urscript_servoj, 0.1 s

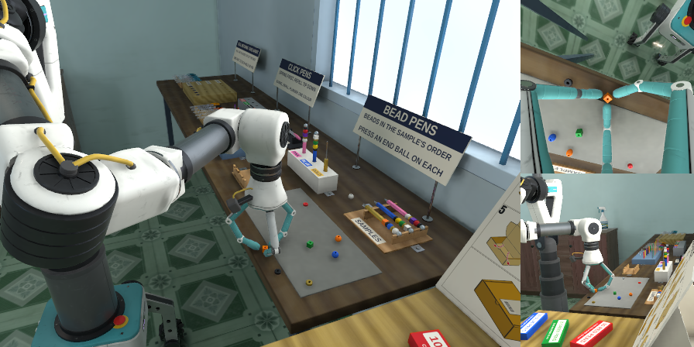R joints 47 60 -65 120 63 -87 -34, 476 -283 -21, 0 0 -100, 0 100 0, 21, tips 0 -16 167, 16 9 167, -15 8 167. Torso joints 345. Base. Camera 332 -883 506, 19 87 -46, 98 -22 0
servoj([0.8153, 1.0396, -1.1309, 2.0920, 1.1058, -1.5262, -0.6001])
rq_move(224)
set_thumb([0.000, -0.016, 0.167])
set_index([0.016, 0.009, 0.167])
set_middle([-0.015, 0.008, 0.167])
set_torso([0.345])
set_base([0.000, 0.000, 0.0000])

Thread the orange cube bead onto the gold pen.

rq_move(236)
set_thumb([0.000, -0.011, 0.167])
set_index([0.012, 0.007, 0.167])
set_middle([-0.011, 0.007, 0.167])
